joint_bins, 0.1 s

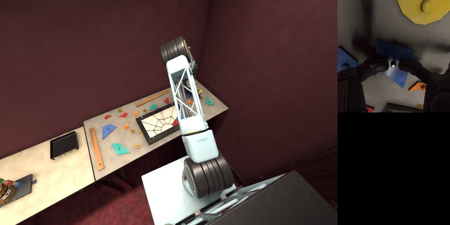R joints 7 60 -31 81 34 49 106, 755 -352 862, -3 -2 -100, -90 -42 3, 19, tips 0 -22 158, 30 125 157, 0 20 160, -30 122 159. Torso joints 561. Base. Head -24 52. Camera 9 173 1705, 57 -25 -79, -40 -92 0

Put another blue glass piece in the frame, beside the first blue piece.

128 128 128 128 128 128 128 16 128 128 128 128 128 128 128 128 128 128 128 128 128 128 128 128 128 128
